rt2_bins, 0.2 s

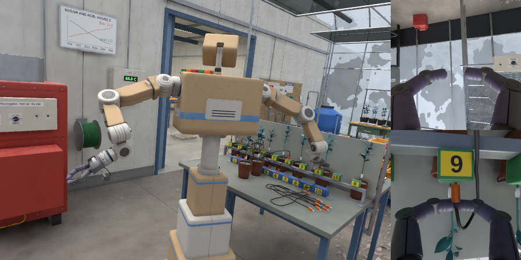R 14 -796 162, 46 -77 -45, 87 50 4, 0, tips 0 -9 127, 0 8 128. L -277 683 209, -18 84 -51, -98 -21 0, 25, tips 0 21 130, 0 -20 131. Base. Camera -1285 517 625, 94 -30 -18, -29 -95 9

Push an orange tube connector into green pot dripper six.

0 128 127 127 128 128 128 255 128 128 128 128 128 128 128 127 128 128 128 128 205 128 128 128 128 128 128 128 128 128
